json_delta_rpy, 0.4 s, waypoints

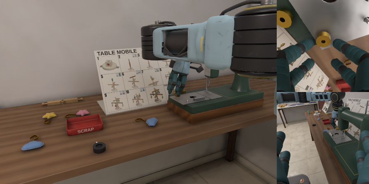R 369 -337 265, 19 98 -7, 98 -20 -9, 112, tips 19 -66 131, 19 66 131, -19 66 131, -19 -66 131. L 564 108 104, 9 24 -97, -93 36 0, 29, tips 19 23 131, 19 -22 131, -19 -22 131, -19 22 131. Camera -162 516 370, 90 -31 -31, -33 -94 -2

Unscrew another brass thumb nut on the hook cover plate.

{"right": {"position": {"x": 0.0, "y": 0.0, "z": -0.3}, "rotation": {"roll": -0.1, "pitch": 0.0, "yaw": 0.0}}, "left": {"position": {"x": 10.1, "y": -13.5, "z": -0.2}, "rotation": {"roll": 0.1, "pitch": 0.1, "yaw": -63.3}, "thumb": {"thumb_x": 0.0, "thumb_y": -0.1, "thumb_z": 0.0}, "index": {"index_x": 0.0, "index_y": 0.4, "index_z": 0.0}, "middle": {"middle_x": 0.0, "middle_y": -0.2, "middle_z": 0.1}, "ring": {"ring_x": 0.0, "ring_y": -0.4, "ring_z": -0.5}}}
